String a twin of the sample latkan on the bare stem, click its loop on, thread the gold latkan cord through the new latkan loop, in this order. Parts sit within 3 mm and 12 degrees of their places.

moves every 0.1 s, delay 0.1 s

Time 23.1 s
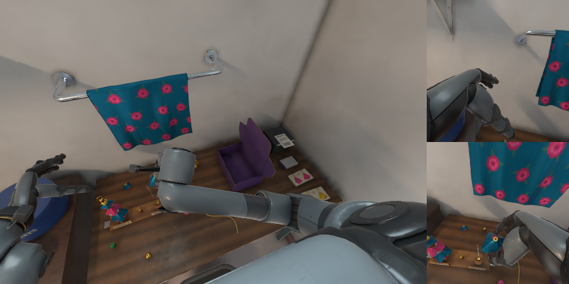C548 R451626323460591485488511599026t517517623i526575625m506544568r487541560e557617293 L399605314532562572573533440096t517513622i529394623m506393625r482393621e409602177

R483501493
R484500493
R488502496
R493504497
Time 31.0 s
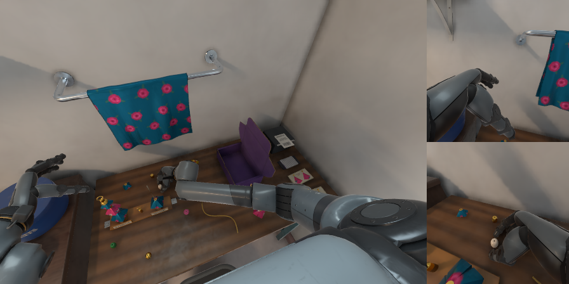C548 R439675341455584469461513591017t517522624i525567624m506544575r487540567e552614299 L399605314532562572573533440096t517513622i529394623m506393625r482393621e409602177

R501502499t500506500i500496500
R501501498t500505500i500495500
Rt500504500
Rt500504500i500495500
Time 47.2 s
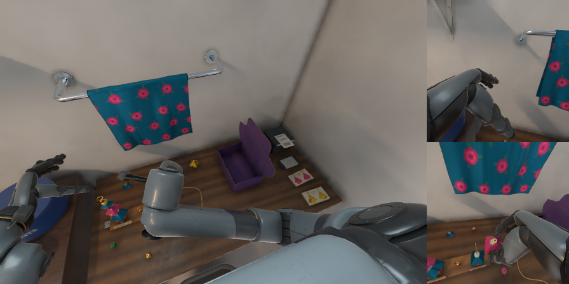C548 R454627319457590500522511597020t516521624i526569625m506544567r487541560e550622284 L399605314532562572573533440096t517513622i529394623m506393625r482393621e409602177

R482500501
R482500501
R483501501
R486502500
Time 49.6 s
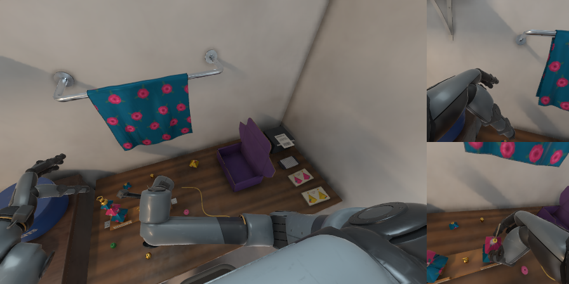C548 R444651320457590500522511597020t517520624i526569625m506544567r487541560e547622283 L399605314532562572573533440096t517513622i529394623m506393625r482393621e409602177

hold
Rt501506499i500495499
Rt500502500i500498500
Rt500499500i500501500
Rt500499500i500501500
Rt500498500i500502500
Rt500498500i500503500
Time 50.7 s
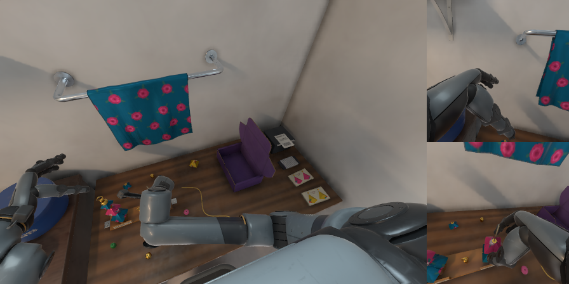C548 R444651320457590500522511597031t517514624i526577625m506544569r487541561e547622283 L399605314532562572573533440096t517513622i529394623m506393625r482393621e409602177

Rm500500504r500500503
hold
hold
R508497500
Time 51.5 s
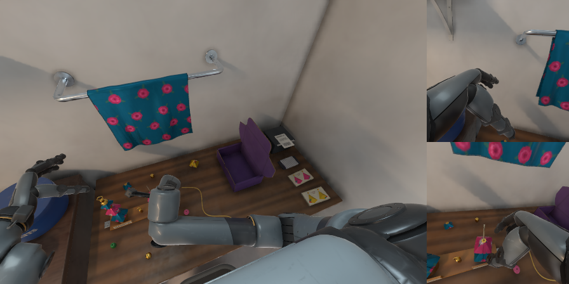C548 R449649320457590500522511597033t517513624i526580626m506544575r487540566e552622282 L399605314532562572573533440096t517513622i529394623m506393625r482393621e409602177

R515501519499494504500
R506507532499491506500e521491514
R496513541498489508500e514489521
R486517543498489509500e503491521
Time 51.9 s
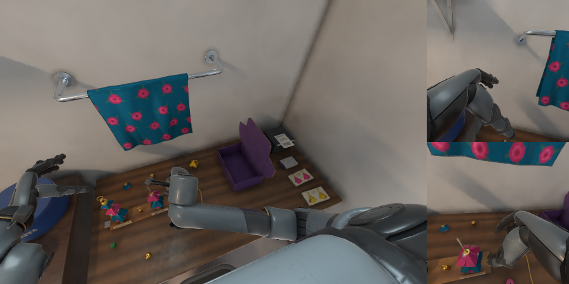C548 R455651330452587493510513599033t517513624i526579626m506544575r487540567e562620284 L399605314532562572573533440096t517513622i529394623m506393625r482393621e409602177

R479520540498490509500e492493520
R473522535499491509500e483493518
R470522532499492509500e477493517
R471521528499493508500e473494516
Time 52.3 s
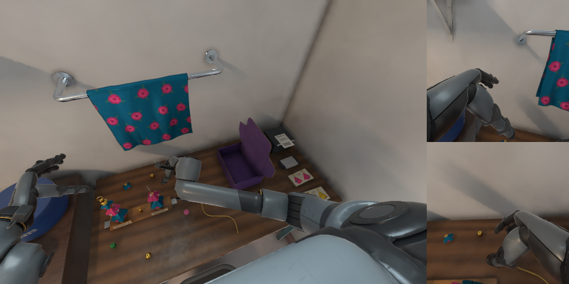C548 R445660346443580483493517598033t517513624i526579626m506544575r487540567e559617293 L399605314532562572573533440096t517513622i529394623m506393625r482393621e409602177

R473520525499494507500e472494514
R478515518500496505500e476494510
R485510511500498503500
R492505505
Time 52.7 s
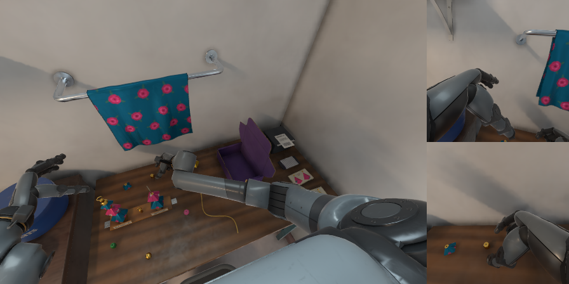C548 R434667355438575477484517597033t517513624i526579626m506544575r487540567e548614299 L399605314532562572573533440096t517513622i529394623m506393625r482393621e409602177

hold
hold
hold
hold
R496504498t500502500i500497500
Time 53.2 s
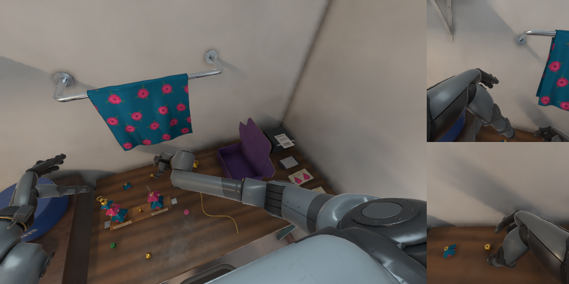C548 R433668356437574476484517597033t517513624i526579626m506544575r487540567e545613300 L399605314532562572573533440096t517513622i529394623m506393625r482393621e409602177

R492508497500499500500t500504500i499494500
R490509497t500504500
R491509497t500504500i499495500
R493511497t500504500
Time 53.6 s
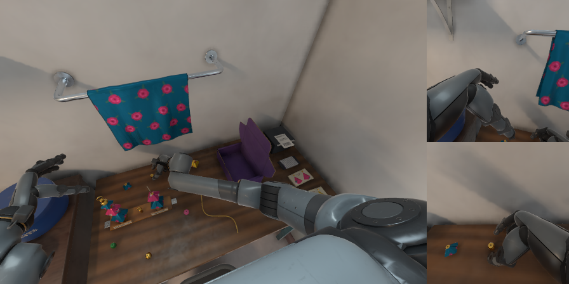C548 R429671355438574476483517597027t517516624i526574626m506544575r487540567e542613299 L399605314532562572573533440096t517513622i529394623m506393625r482393621e409602177

R495512498t500504500
R497510499i500496499r500500499
R499507500t500502500i500500499
R500504500
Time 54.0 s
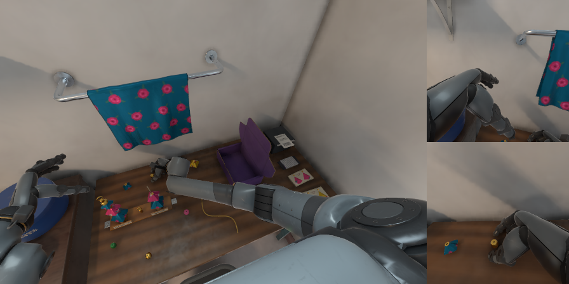C548 R427675354438574476483517597022t517520624i526571625m506544575r487540567e538614298 L399605314532562572573533440096t517513622i529394623m506393625r482393621e409602177

hold
Rr500500501
Ri500502501
hold
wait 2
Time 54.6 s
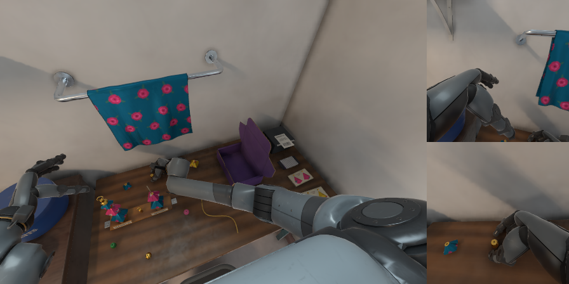C548 R427675354437574476483516597020t517521624i526571625m506544575r487540567e537614298 L399605314532562572573533440096t517513622i529394623m506393625r482393621e409602177

R501502500t500504500i500499501
Rt500506500i500496500
R502501500i500495500
Rt500505500i499493500
Rt500505500
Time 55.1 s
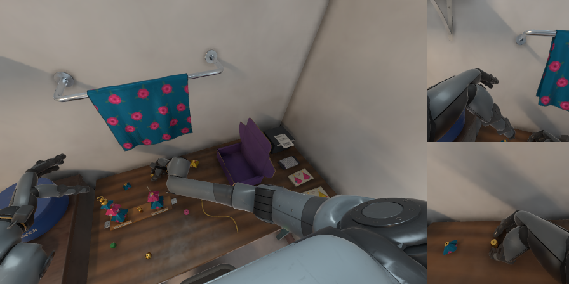C548 R428675354437574476483517597013t517526624i525567625m506544575r487540567e538614297 L399605314532562572573533440096t517513622i529394623m506393625r482393621e409602177

Ri500494500
Rt500505500i499493500
Rt500505500i499493500
Rt500501499i500497499
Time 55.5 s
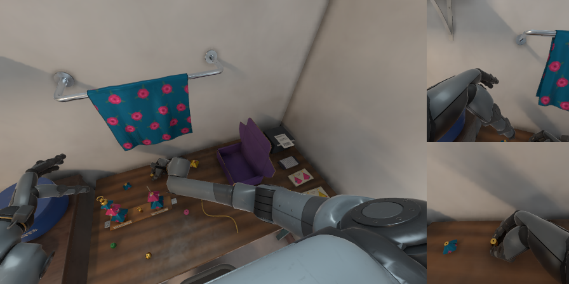C548 R428675354437574476483517597006t517530624i525561626m506544575r487540567e538614298 L399605314532562572573533440096t517513622i529394623m506393625r482393621e409602177

Rt501505498i500494497m500500499r500500499
Rt501509497i499491496m500500497r500500497
Rt501509498i499492497
R500499500t501505499i500496499m500500497r500500497
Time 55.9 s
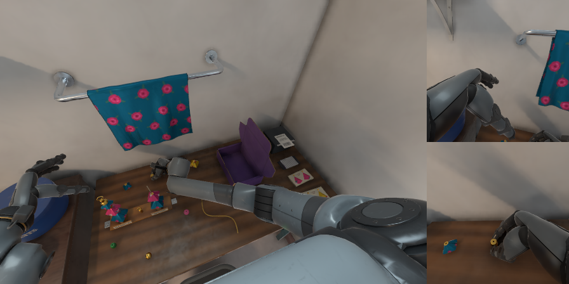C548 R428676354438574476483517597005t517531623i525559625m506544574r487540566e538614298 L399605314532562572573533440096t517513622i529394623m506393625r482393621e409602177

R500493500m500500497r500500497
R501486499m500500497r500500497
R504480496m500500497
R508476493
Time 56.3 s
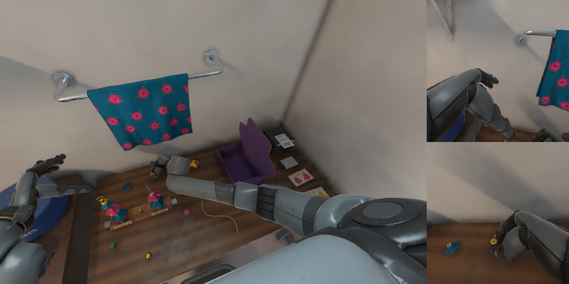C548 R428671353438574476483517597005t516531623i525560625m506544569r487540562e540614298 L399605314532562572573533440096t517513622i529394623m506393625r482393621e409602177

R513470488t501505499i499494498r500501499e526501502
R518466484t501506499m500500499r500501498e532501501
R521463480t502508498i500492497m500500498e533500498
R521463478t502509498i499492497m500500497r500501498e531499496
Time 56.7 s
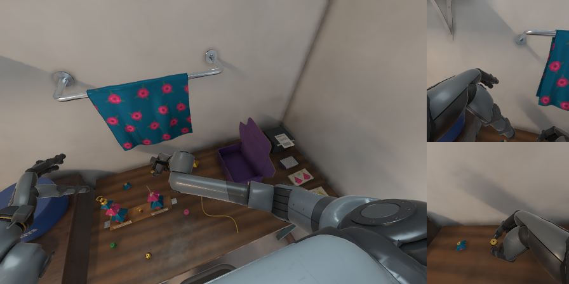C548 R435658348437574477483517597004t516531624i525560625m506544567r487541560e550614298 L399605314532562572573533440096t517513622i529394623m506393625r482393621e409602177

R521463477t502510497i499491497r500501498e529498495
R521464476t502511497i499490497m500501498r500501498e527498495
R519465473r500501498e524498494
R517467471m500501499e520499493
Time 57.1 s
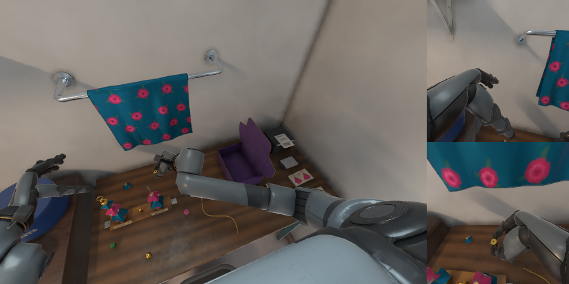C548 R444642338437574477484517597004t516532623i525559625m506545564r487542558e563614296 L399605314532562572573533440096t517513622i529394623m506393625r482393621e409602177

R513470470t503510497e514500493
R508474471e508501494
R504481476e503501496
R501488484
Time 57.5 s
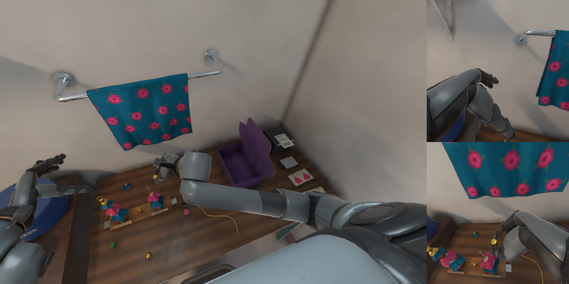C548 R450629325437574476483517597004t515532623i525559625m506545564r486543557e569614292 L399605314532562572573533440096t517513622i529394623m506393625r482393621e409602177

R500495492t503508498i499491497
Rt503505499i499494498
R500500499t503504499i499495498m500499501r500499501
Rm500499502r500499502
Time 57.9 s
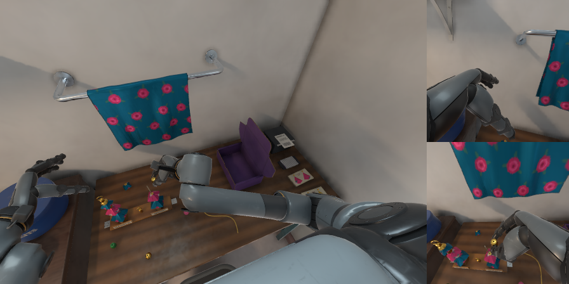C548 R450627322437574476483517597004t516532623i525560625m506545564r486543557e570615292 L399605314532562572573533440096t517513622i529394623m506393625r482393621e409602177

Rm500499503r500499503
hold
hold
R493500498
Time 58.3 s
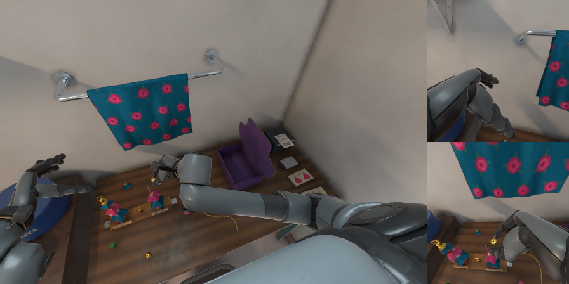C548 R450627322437574476483517597005t517531623i525560625m506544567r487542560e570615292 L399605314532562572573533440096t517513622i529394623m506393625r482393621e409602177

R487500495
R484500494
R486501494
R491504496
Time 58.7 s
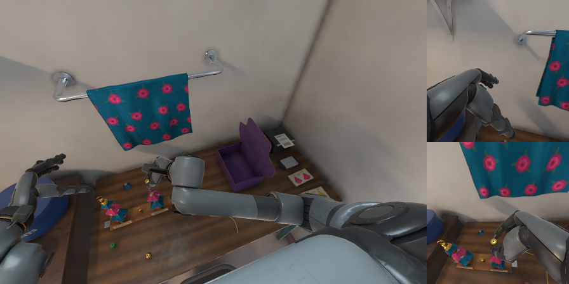C548 R445627320437574476483517597005t517531623i525560625m506544567r487542560e565616292 L399605314532562572573533440096t517513622i529394623m506393625r482393621e409602177

R497506499
R500507500
R501507500
R501507500
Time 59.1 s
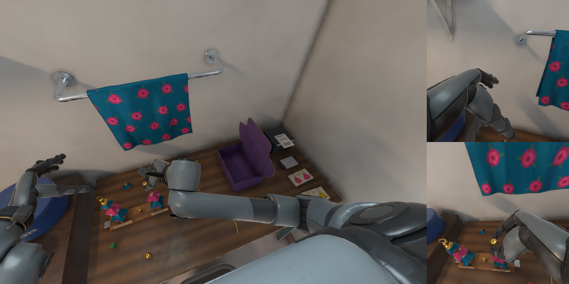C548 R443630319437574476483517597005t517531623i525560625m506544567r487542560e563617291 L399605314532562572573533440096t517513622i529394623m506393625r482393621e409602177

R500507500
hold
hold
hold
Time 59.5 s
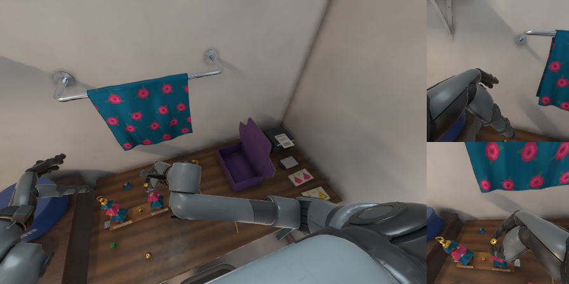C548 R443632319437574476483517597005t517531623i525560625m506544567r487542560e564617290 L399605314532562572573533440096t517513622i529394623m506393625r482393621e409602177

R500509500
R500519500e504501496
R501524500e505501495
R501524500e504502494
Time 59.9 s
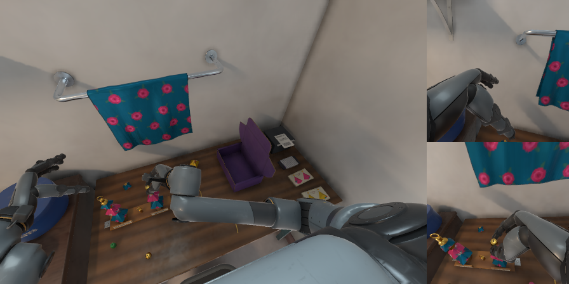C548 R443637319437574476483517597005t517531623i525560625m506544567r487542560e564617290 L399605314532562572573533440096t517513622i529394623m506393625r482393621e409602177

R500519499
R500511499
R500505500
hold
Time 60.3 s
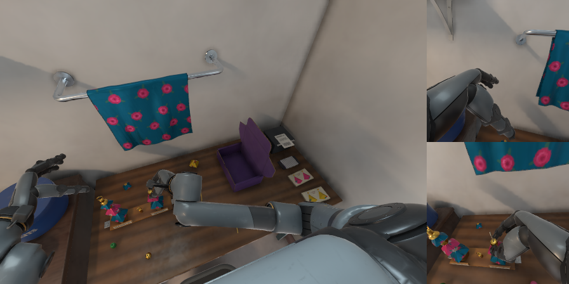C548 R443644319437574476483517597005t517531623i525560625m506544567r487542560e565618287 L399605314532562572573533440096t517513622i529394623m506393625r482393621e409602177

hold
hold
Rt501503499i500498499
R500499500t500501500i500499500
Rt500499500i500501500
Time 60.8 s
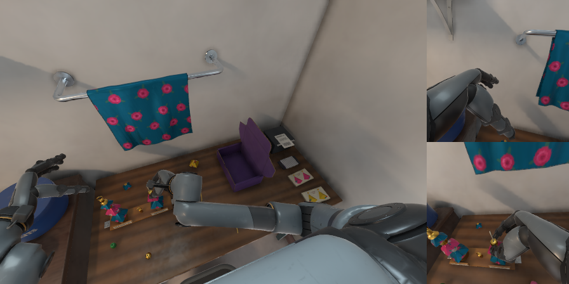C548 R443645319437574476483517597005t517531623i525560625m506544567r487542560e565618287 L399605314532562572573533440096t517513622i529394623m506393625r482393621e409602177

Rt500498500i500501500
Rt500497500i500502500
Rt500497500i500503500
Rt500492500i501509500m500500503r500499503
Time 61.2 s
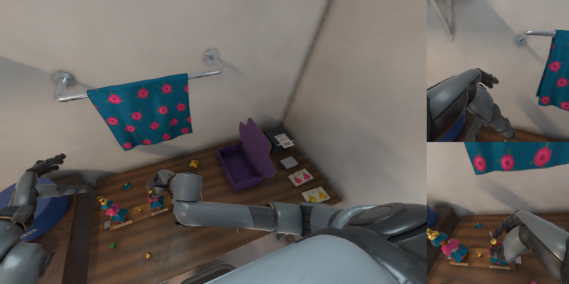C548 R443644319437574476483517597008t517528623i525562625m506544567r487542560e565618287 L399605314532562572573533440096t517513622i529394623m506393625r482393621e409602177

Rt500494500m500500505r500499505
Rm500500506r500499505
Rm500500505r500500504
Ri500501500r500500502
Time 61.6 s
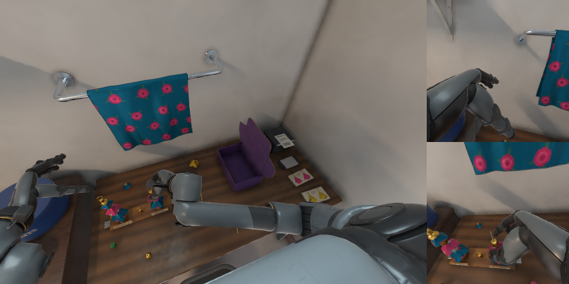C548 R443644319437574476483517597019t517522623i526570625m506544572r487541565e565618287 L399605314532562572573533440096t517513622i529394623m506393625r482393621e409602177

hold
Rm500500501r500500501
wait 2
Lm500501500
Lm500515500r501508501
Lm500547486r503537497
Li500501500m500555466r505562472
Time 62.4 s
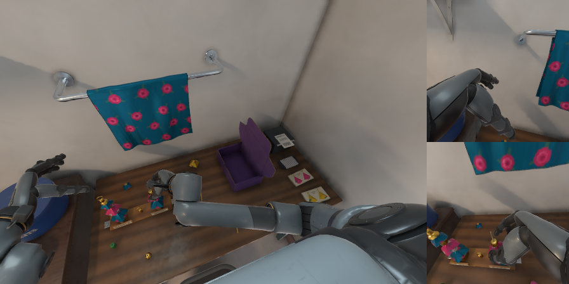C548 R443644319437574476483517597019t516522623i526571625m506544575r487541567e565618287 L399605314532562572573533440096t517513622i529394623m506402625r482398622e409602177

Lm500544454r504555452
Lm500519464r502530454
Lm500506482r500507474
Lr500501491
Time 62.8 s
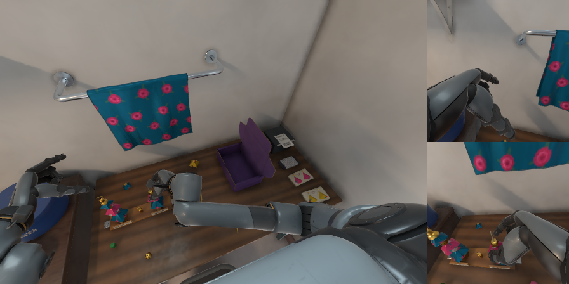C548 R443644319437574476483517597019t516522623i526571625m506544575r487541567e565618287 L399605314532562572573533440071t517513622i529395624m506455581r487460579e409602177

Lm500501498r500500495
R504498502 Lm500500499r500499496
R512494504
R519490506
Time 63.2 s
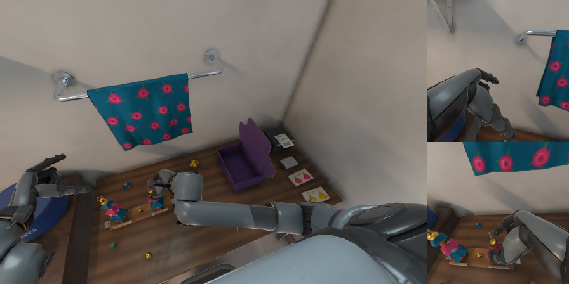C548 R444644320437574476483517597019t516522623i526571625m506544575r487541567e566618287 L399605314532562572573533440071t517513622i529395624m506456575r487460568e409602177

R523488508501501501500
R528486511504504501500e525492496
R535483514506506502500
R541480516508508502500
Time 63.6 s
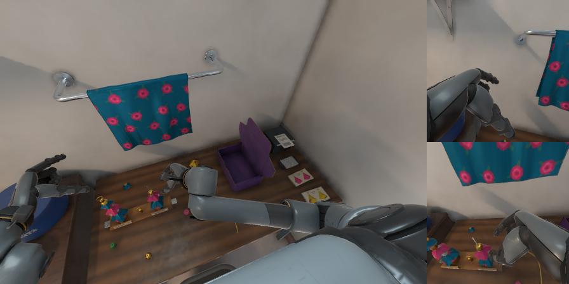C548 R455638324436574481487513598019t516522623i526571625m506544575r487541567e575615286 L399605314532562572573533440071t517513622i529395624m506456575r487459567e409602177

R544479516509509502500
R544478517509509503500e534486481
R544478518509509503500
R544478518509509503500
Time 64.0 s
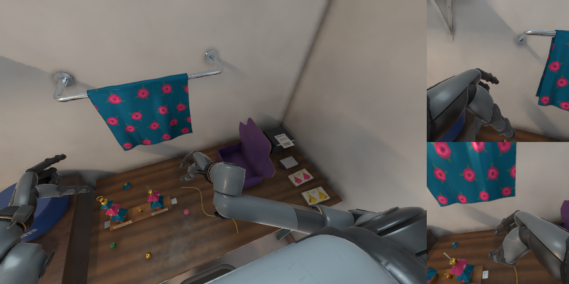C548 R474629333431573500500500600019t516522623i526571625m506544575r487541567e590610279 L399605314532562572573533440071t517513622i529395624m506456575r487459567e409602177

R544479517509509503500
R544479517509509503500e526481475
R544479517509509502500
R544479518509509502500
